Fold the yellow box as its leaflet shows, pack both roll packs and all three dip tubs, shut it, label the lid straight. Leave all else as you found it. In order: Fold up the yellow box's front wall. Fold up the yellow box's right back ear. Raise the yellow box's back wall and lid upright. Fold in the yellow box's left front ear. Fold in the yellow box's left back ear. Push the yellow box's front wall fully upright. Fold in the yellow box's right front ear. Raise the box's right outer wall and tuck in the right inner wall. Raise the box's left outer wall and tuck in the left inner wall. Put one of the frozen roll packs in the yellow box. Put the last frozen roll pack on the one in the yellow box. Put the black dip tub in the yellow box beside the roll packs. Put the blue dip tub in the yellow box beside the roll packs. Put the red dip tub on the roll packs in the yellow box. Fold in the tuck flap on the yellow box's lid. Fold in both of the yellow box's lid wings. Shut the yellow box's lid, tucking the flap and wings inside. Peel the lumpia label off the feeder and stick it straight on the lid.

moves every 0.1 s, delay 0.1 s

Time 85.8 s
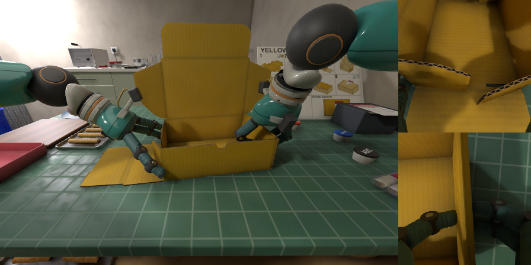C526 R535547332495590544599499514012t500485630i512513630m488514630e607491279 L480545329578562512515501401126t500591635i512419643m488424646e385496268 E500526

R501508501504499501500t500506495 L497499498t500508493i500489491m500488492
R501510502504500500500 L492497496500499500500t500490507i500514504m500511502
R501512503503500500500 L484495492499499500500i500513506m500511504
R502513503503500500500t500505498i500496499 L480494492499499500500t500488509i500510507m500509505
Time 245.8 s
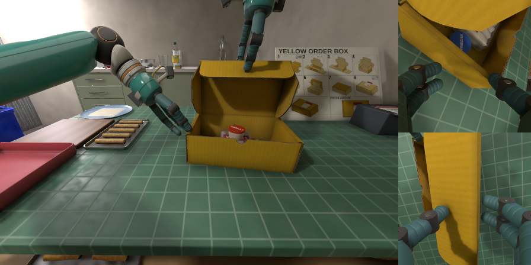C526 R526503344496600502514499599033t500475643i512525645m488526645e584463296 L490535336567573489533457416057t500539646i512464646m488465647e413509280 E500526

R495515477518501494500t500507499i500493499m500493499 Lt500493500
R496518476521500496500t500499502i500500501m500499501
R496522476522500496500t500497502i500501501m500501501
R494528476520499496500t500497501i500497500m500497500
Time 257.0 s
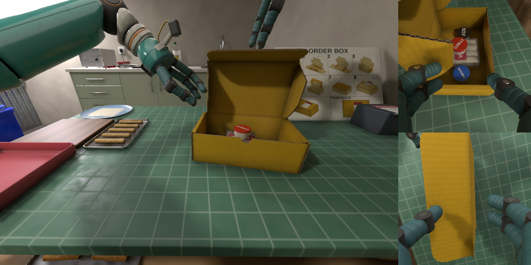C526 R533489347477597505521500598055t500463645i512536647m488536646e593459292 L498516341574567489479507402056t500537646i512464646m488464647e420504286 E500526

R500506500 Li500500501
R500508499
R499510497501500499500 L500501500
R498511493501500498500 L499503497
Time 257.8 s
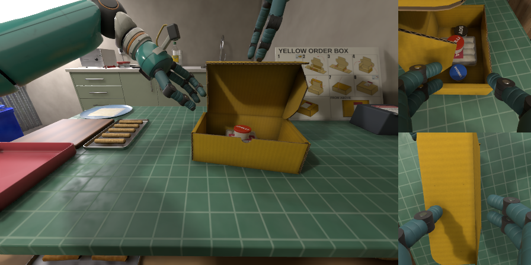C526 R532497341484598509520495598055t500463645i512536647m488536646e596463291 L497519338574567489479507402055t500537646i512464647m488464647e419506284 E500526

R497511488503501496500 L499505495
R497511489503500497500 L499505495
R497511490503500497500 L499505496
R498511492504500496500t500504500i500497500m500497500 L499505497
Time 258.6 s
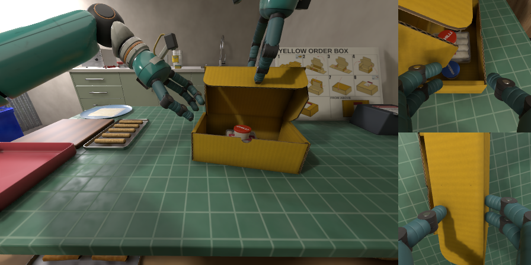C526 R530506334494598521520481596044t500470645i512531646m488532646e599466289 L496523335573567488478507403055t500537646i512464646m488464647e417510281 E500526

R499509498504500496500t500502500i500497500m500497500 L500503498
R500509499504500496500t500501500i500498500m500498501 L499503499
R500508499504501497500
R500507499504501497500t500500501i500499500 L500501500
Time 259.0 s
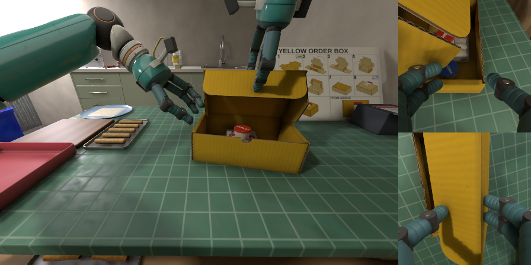C526 R530509333500596527520473594043t500470645i512530646m488531646e598467290 L496524334573567488478507403055t500537646i512464646m488464647e417510280 E500526

R500505500m500499500e499498501 L500501499
R500504500501500499500t500499500m500501500
Rt500499500
R501501501
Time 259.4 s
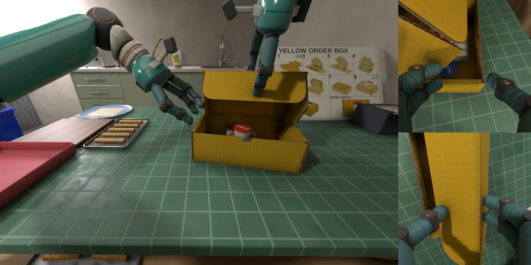C526 R530510333502595530520471593043t500470645i512530646m488531646e598466290 L496524334573567488478507403056t500537646i512464646m488464647e416511280 E500526

Ri500500501
Rt500501500i500499500m500499500
R500501501500500499500t500504499i500496499m500496499 L500501500
R499502500501500499500i500496499 L500502500
R499502500502500499500t500504500i500496500m500496500 L500503499
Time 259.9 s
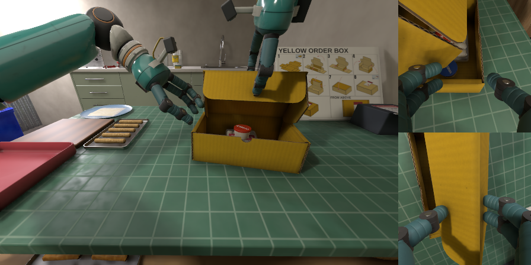C526 R530510333502595530520470593042t500471644i512529646m488530646e598466290 L496524334573567488478507403056t500537646i512464646m488464647e416511280 E500526

R499502500502500499500i500496500 L500503498500499500500
R498502499502500498500 L500503498
R497502499502500498500t500504499i500495499m500496499 L500503499
R496503499502500498500 L500504499
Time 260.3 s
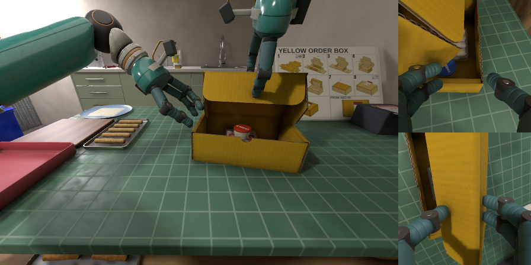C526 R529510332505594533519466592040t500472645i512529646m488529647e597467290 L496525333574567489479507402056t500537646i512464646m488464647e416512279 E500526

R496503499502500499500t500504499 L499504498
R496503499503500499500 L494503499
R497503499503500498500 L490502502
R497503498503500498500i500496500m500497500 L487501503499499501500
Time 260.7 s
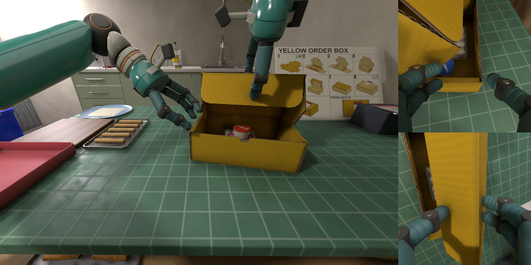C526 R528511332507593537519462591039t500472645i512528646m488529646e596467291 L494527333574567489479507402056t500537646i512464646m488464647e414512278 E500526

R497503498503500499500 L487501505496496502500
R498504498503500499500 L492500508486487505500
R499505498503500499500 L498500511477478510500
R499505498503500499500 L502501512472473512500
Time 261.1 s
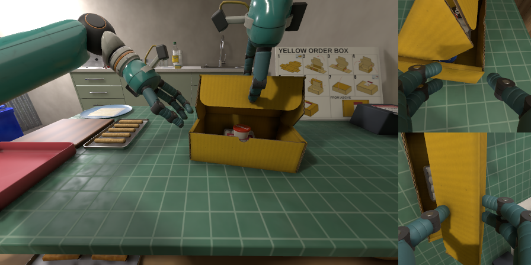C526 R528513331509590542518457589039t500472645i512528646m488528646e595468291 L490527336570570488498486401056t500537646i512464646m488464647e414509280 E500526

R499504498503500499500 L504504511472473512500
R499504499503500499500 L508514506481482508500
R499504499503500500500 L511522501491492504500
R499504499502500500500 L507519499
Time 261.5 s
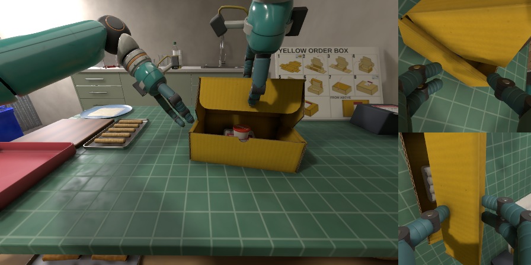C526 R527514330509588546518453586038t500472645i512528646m488528646e595469291 L493533339565574485527459413056t500537646i512464646m488464647e420508283 E500526

L502511500500499500500
R499502500501500499500
hold
L500504500t500498500
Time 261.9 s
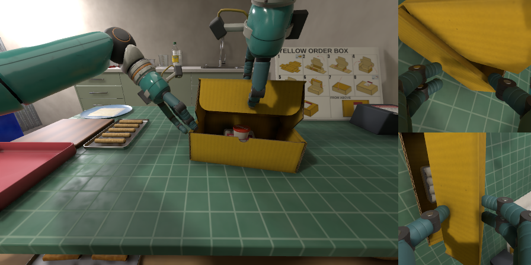C526 R527514330510587548518451585038t500472645i512528646m488528646e595469291 L494535339566574485528458414057t500539646i512464646m488464647e420509283 E500526

hold
R499502501
R498505499502499500500 Lt500497500
R497508497505499499500
R496511496507500499500
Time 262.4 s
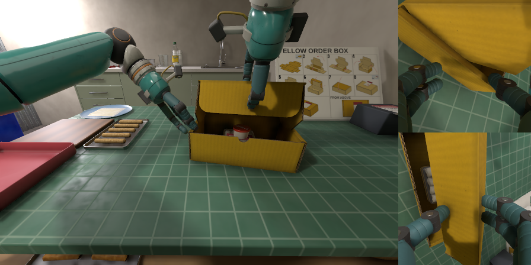C526 R527516329511585551517448584038t500472645i512528646m488528646e595470291 L494535339566574485528458414057t500538645i512464646m488464647e420509283 E500526

R495514494508500499500 Lt500496500
R495517494507500498500
R496519494
R497520494495500501500 L500503500t500496500
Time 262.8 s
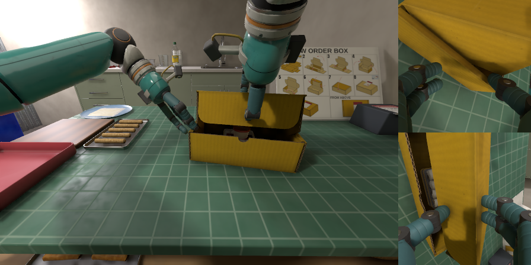C526 R525522326512580559516439578038t500473645i512528646m488528646e593475292 L494535339566574485528458414056t500538645i512464646m488464647e420509283 E500526

R498520495486500503500i500497500e503504498 L500501500
R499514496480500504500t500501500i500499500m500499500 L498497501
R499508495477500505500t500499500i500501500m500501500 L495492502
R498506493478500505500t500499500 L484484504
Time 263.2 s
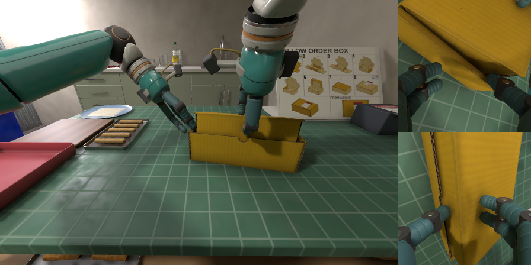C526 R525528323508593537519463591037t500474645i512528647m488528646e594476291 L493533339565574485528458413055t500536646i512464646m488464647e420508283 E500526

R498505493481500504500t500499500 L473478506502502502500t500500499i500498500m500498500
R499507495487500503500 L470477504507508507500t500502500
R499509497492500502500 L473478501513513513500t500504500m500498500
R500510498495499501500i500498500m500499500 L478480498517518518500
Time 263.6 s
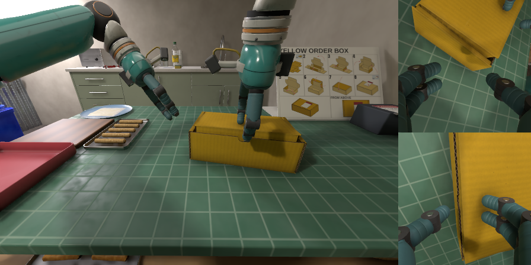C526 R524531320504599517520483596039t500473645i512529646m488529646e594478291 L481524340555582488522471407057t500537645i512463646m488463647e414500285 E500526

R500508498497500501500i500498500 L482482496519521520500
R500505499m500498500 L484484496519521521500e487468507
Ri500498500 L485484496518520520500e483463505
R500501500i500498500 L486487496515517516500e485468503
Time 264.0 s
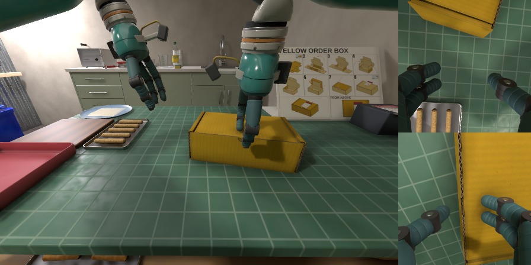C526 R524533319503599514520486597038t500473645i512528646m488528646e594479290 L473517339525597502496503400059t500539645i512462646m488463647e408487288 E500526

L490492496511513512500e490480501
L495496498506507507500
hold
Rm500501500
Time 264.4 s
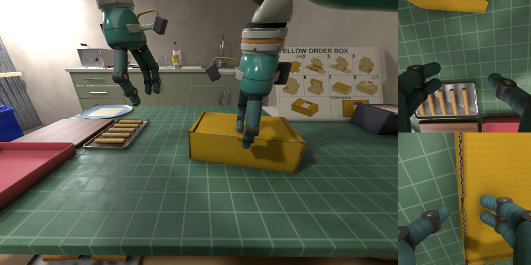C526 R524533319503599514520486597037t500473645i512527646m488527646e594479290 L470514338514599510483513402059t500539645i512462646m488463647e405481288 E500526

L500500500
R500498500t500502501i500496500m500496500
R500487500t500502500i500497500m500497500
R503474499t500511497i500491498m500491498 L500500500
R516470496t500521492i500484495m500484495
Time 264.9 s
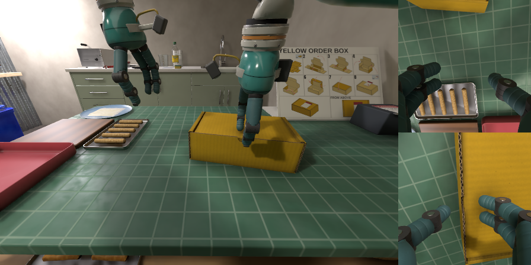C526 R524529319503599514520485597033t500475645i512524646m488525646e594476291 L470514338514599510483512402059t500539645i512462646m488463647e405481288 E500526

R531474493t500503501i500497501m500496501
R543480491t500500502i500499501m500499501e538481479
R549486489t500506499i500494499m500494499
R543489490t500495502i500503501m500502501
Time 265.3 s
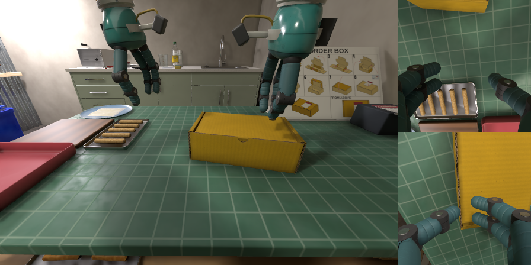C526 R539518316503599515520485597017t500483644i512517646m488518646e610469282 L470514338514599510483512402059t500539645i512462646m488463647e405481288 E500526

R532492492m500503501
R518496496m500506502
hold
hold
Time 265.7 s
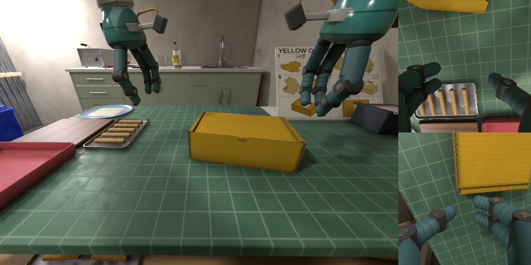C526 R551515313503599514520486597022t500480645i512519646m488519646e617466275 L470514338514599510483512402059t500539645i512462646m488463647e405481289 E500526

hold
B500500499
B498501489
B496503472
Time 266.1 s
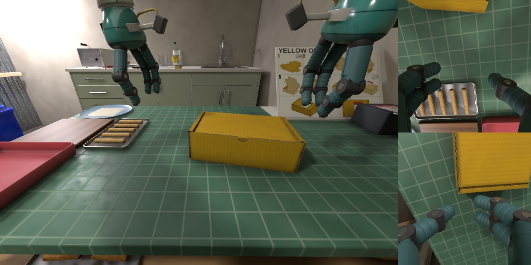C526 R551515313503599514520486597024t500479645i512520646m488520646e618466274 L470514338514599510483512402059t500539645i512462646m488463647e406481289 E500526

B494506456
B493508446
B492508444
B493507451
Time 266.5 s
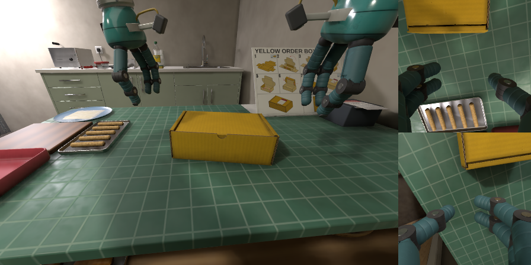C526 R551515313503599514520486597024t500479645i512520646m488520646e618466273 L470514338514599510483512402059t500539645i512462646m488463647e407481290 E500526

B495505465
B498502484
hold
hold
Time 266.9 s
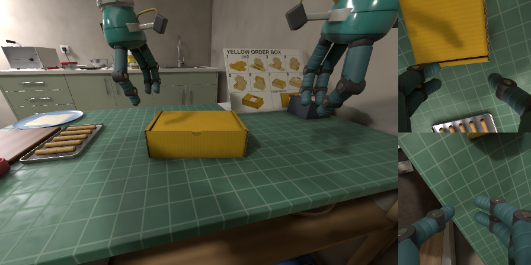C526 R551515313503599514520486597024t500479645i512520646m488520646e617466276 L470514338514599510483512402059t500539645i512462646m488463647e405481289 E500526

hold
hold
R513501507506499499500
R527503516512498499500
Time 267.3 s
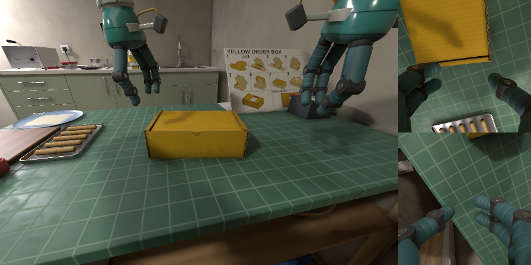C526 R551515314503599515520484597024t500479645i512520646m488520646e619466274 L470514338514599510483512402059t500539645i512462646m488463647e405481288 E500526

R540504522518497498500
R549504527522496498500
R553505529524495497500
R554505530525495497500
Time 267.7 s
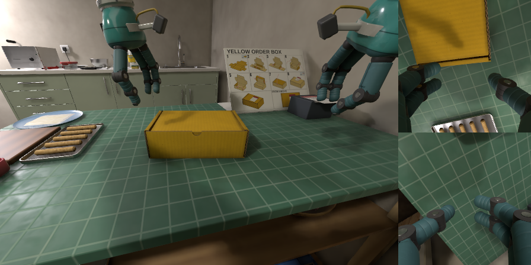C526 R570517325504590543514457589024t500479645i512520646m488520646e631462256 L470514338514599510483512402059t500539645i512462646m488463647e405481288 E500526

R554505531525495497500
R554505531525495497500
R555506531525495498500
R554506531525496498500
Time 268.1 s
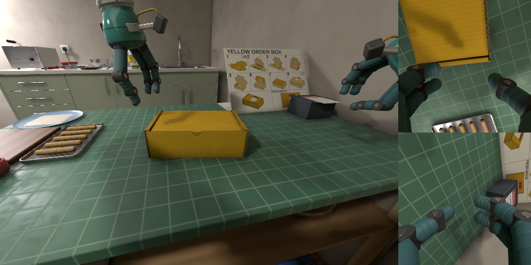C526 R594519340503568573506427568024t500479645i512520646m488520646e638458240 L470514338514599510483512402059t500539645i512462646m488463647e405481288 E500526

R548506528523496498500e504509490
R544506526520496498500e503520493
R541506526519496498500e503537494
R539507528519496498500
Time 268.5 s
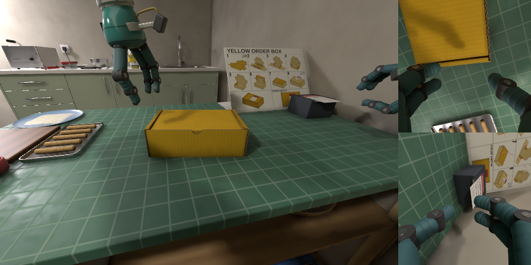C526 R614520353499541591499409541024t500479645i512520646m488520646e639466236 L470513338514599510483512402059t500539645i512462646m488462647e405481289 E500526

R536512529517497499500
R525521535511499499500
R509526542506501499500
R495524541
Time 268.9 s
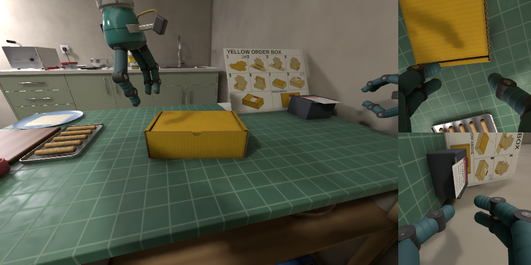C526 R627527368496522598496402522024t500479645i512520646m488520646e632496241 L470514338514599510483512402059t500539645i512462646m488462647e405481288 E500526

R492519532
R495510519
R498503506
hold
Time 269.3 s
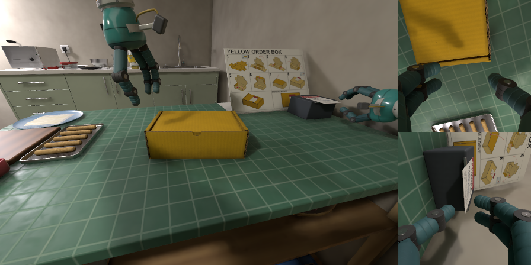C526 R625534379496520598496402520024t500479645i512520646m488520646e625503249 L470514338514599510483512402059t500539645i512462646m488462647e405481288 E500526

hold
hold
hold
R499499501
hold
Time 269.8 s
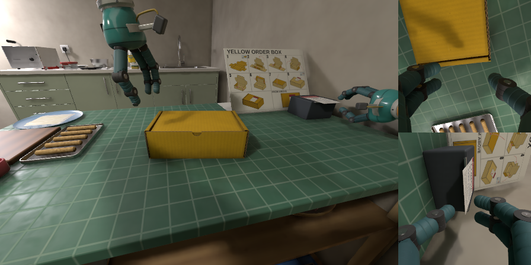C526 R625534379496520598496402520024t500479645i512520646m488520646e625503249 L470514338514599510483512402059t500539645i512462646m488462647e405481288 E500526

hold
hold
R497502509
R494504517
R495504518
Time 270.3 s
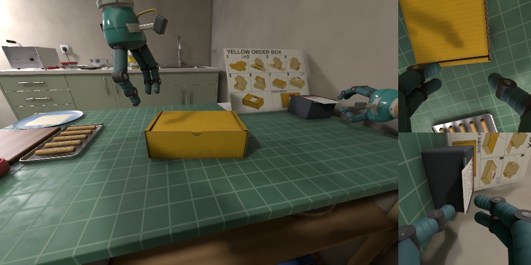C526 R624534382496520598496402520024t500479645i512520646m488520646e622504253 L470514338514599510483512402059t500539645i512462646m488462647e405481288 E500526

R497502515
R498501511
R499501508
R499501505
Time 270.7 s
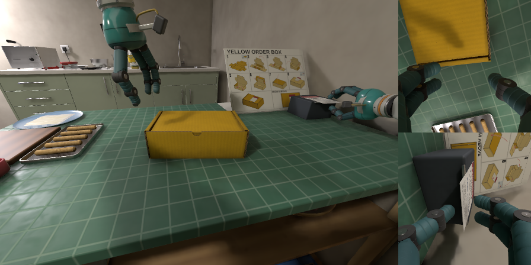C526 R622535388496520598496402520024t500479645i512520646m488520646e618505259 L470514338514599510483512402059t500539645i512462646m488462647e405481288 E500526

hold
hold
Rt500504500i500496500m500496500
Rt500505500i500495500
Rt500505500m500496500
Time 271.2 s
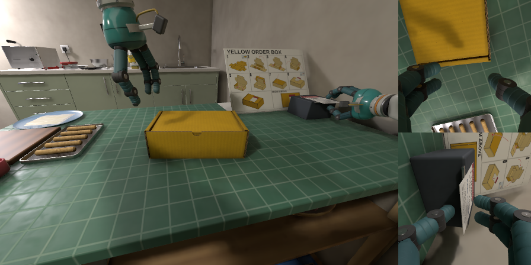C526 R622535388496520598496402520021t500481645i512518647m488519646e618505259 L470514338514599510483512402059t500539645i512462646m488462647e405481288 E500526

Rt500505500i500495500m500495500
Rt500505500i500495500
Rt500505500i500495500m500495500
Rt500505500i500495500m500495500
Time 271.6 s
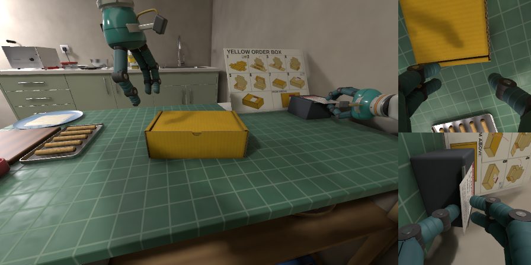C526 R622535388496520598496402520009t500487645i512513647m488514646e618505259 L470514338514599510483512402059t500539645i512462646m488462647e405481288 E500526

Rt500505500i500495500m500495500
Rt500505500i500495500m500495500
Rt500505500i500495500m500495500
Ri500499500m500495500
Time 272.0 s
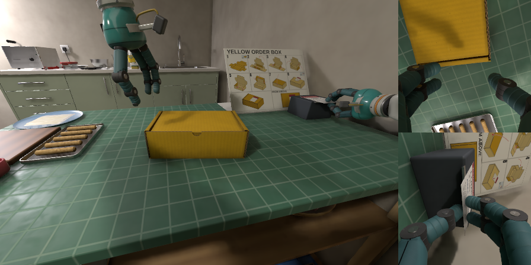C526 R622535388496520598496402520000t500492646i512508647m488508647e618505259 L470514338514599510483512402059t500539645i512462646m488462647e405481288 E500526

Rt500504498i500496498m500497499
Rt500509495i500492496m500494496
Rt500513493i500489495m500491495
R500500500
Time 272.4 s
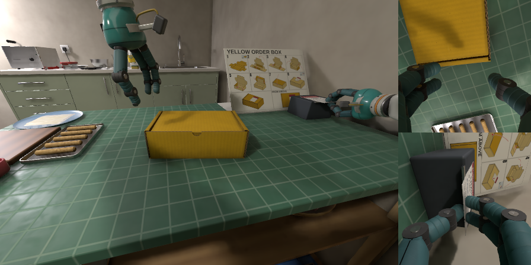C526 R622535388496520598496402520000t500493645i512508647m488507646e618505259 L470514338514599510483512402059t500539645i512462646m488462647e405481288 E500526

R500499499i500489495m500491496 L501500500500501500500
R500496499 L502499502500506501500
R500492497 L505498504501512502500
R501488495m500491496 L507498505501516502500
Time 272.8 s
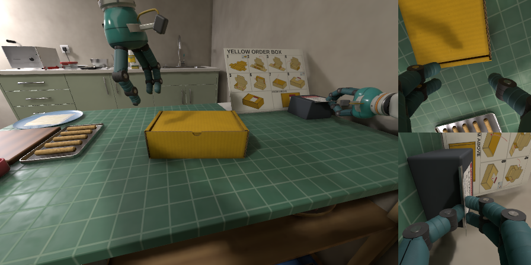C526 R622533388496520598496402520000t500494645i512507646m488507646e619503259 L471514339513599509474513404059t500539645i512462646m488462647e407480289 E500526

R502484493i500490496 L508498506501519503500
R502479489 L509496507502524504500
R503476483 L511496509502527504500
R505477472 L511497509502527504500
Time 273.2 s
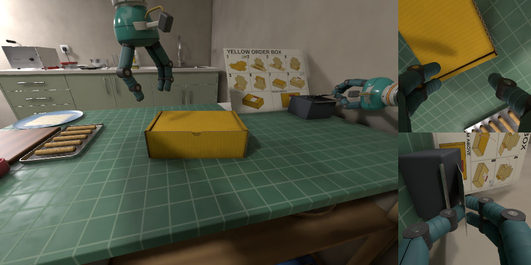C526 R623525383497520598496402520000t500494645i512507647m488507646e627494254 L475512342511599508442512420059t500539645i512462646m488462647e413477292 E500526

R506479463e526469467 L511496509502528504500
R504482456 L511496509502528505500
R497486454 L512496509502528505500
R481490462500500500500 L512496509502529504500
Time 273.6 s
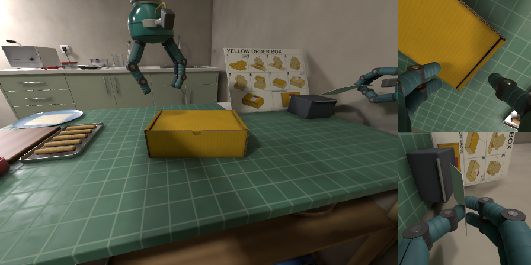C526 R624516364497521598496402520000t500494645i512507647m488507646e638480238 L480510346506600507413509452059t500539645i512462646m488462647e420473296 E500526

R465495472500501500500 L512497509502528504500
R452499481500502500500 L511497510502528504500
R444502486500502500500e497502510 L511496510502529504500
R440502488500502500500e494513516 L512497509502529504500
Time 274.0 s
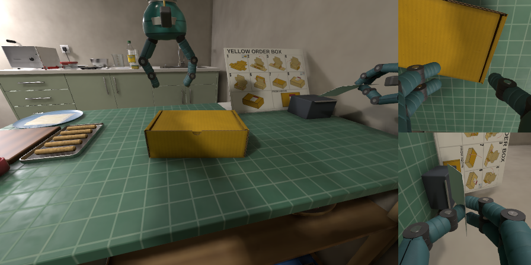C526 R605516354499521598497402521000t500494645i512507647m488507646e639476236 L485509350503600508400503494059t500539645i512462646m488462647e428470298 E500526

R440502489500502500500e491522519 L512496509502528504500
R440503489500502500500e488529522 L511497508502528504500
R441501489501502500500e483533524 L511495509502528504500
R440503488500502500500e478539527 L511497509502528505500
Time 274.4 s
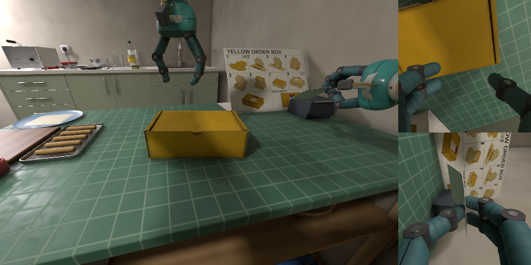C526 R578517349503520598497402520000t500494645i512507647m488507646e633488246 L489508354500599510407496536059t500539645i512462646m488462647e435466299 E500526

R440501488500502500500e471540529 L512496509503528504500
R440503488500502500500e465542530 L511498509502529504500
R441500489500503500500e458539530 L511495509502529504500
R440503488e452538530 L511497509502528504500
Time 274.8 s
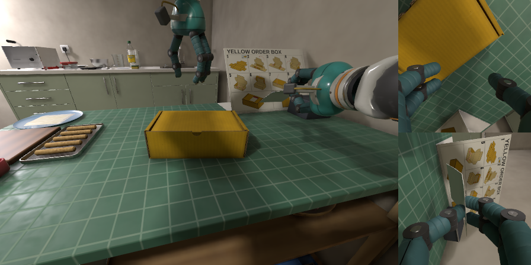C526 R552518344506521598498402521000t500494645i512507647m488507646e618506259 L494506358498599514432489572059t500539645i512462646m488462647e442463299 E500526

R440501488500502500500e447533528 L512496509502528504500
R441503488500503500500e443529525 L511498509502528504500
R441500488e440523522 L511495508502528504500
R441502488500502500500e439519518 L509497507502525504500
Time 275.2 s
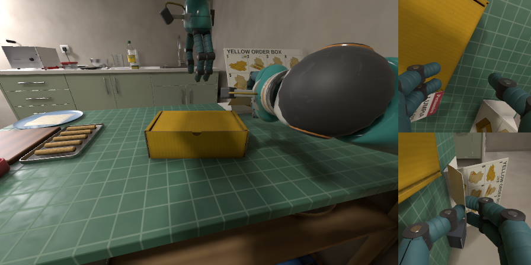C526 R526518338509521597499402521000t500494645i512507647m488507646e593519270 L499504362499598518469483593059t500539645i512462646m488462647e449460299 E500526

R444502489500502500500e441514515 L509497507502521503500
R454501491500502500500e450508510 L507497506502518502500
R466502493e463504505 L506499504501514502500
R481500496 L503499503501508501500
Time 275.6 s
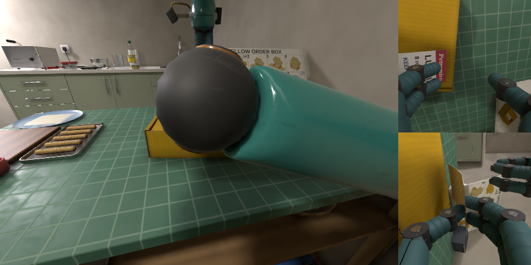C526 R505518334512520597499402521000t500494645i512507647m488507646e571523275 L503503365500598521496479598059t500539645i512462646m488462647e453458298 E500526

hold
L500501500500500500500
hold
hold
